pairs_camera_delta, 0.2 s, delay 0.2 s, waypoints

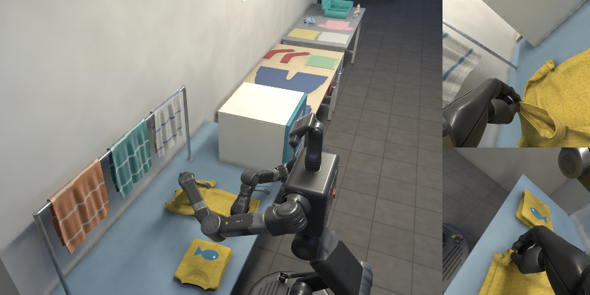R 105 366 1879, 2 81 58, -49 52 -71, 0, tips 17 48 121, 22 58 126, 4 53 124, -13 49 121, -28 51 109. L -176 210 1997, -21 64 74, -8 74 -66, 0, tips 15 -57 117, 23 -58 126, 4 -50 123, -12 -51 122, -28 -53 109. Base. Camera 1439, -2 -82 -58

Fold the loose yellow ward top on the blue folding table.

R: position x=+6 y=+1 z=+13 rotation rx=-0.6 ry=+0.0 rz=+0.1 thumb thumb_x=+4 thumb_y=+32 thumb_z=-21 index index_x=-3 index_y=-27 index_z=-13 middle middle_x=+1 middle_y=-9 middle_z=-5 ring ring_x=+0 ring_y=+0 ring_z=+0 little little_x=+0 little_y=+0 little_z=+0 | L: position x=+10 y=+7 z=+42 rotation rx=-0.5 ry=+0.0 rz=-0.4 thumb thumb_x=+6 thumb_y=-21 thumb_z=-15 index index_x=-4 index_y=+24 index_z=-12 middle middle_x=+1 middle_y=+6 middle_z=-3 ring ring_x=+0 ring_y=+0 ring_z=+0 little little_x=+0 little_y=+0 little_z=+0 | base forward=+0 left=+0 turn_left=+0.0
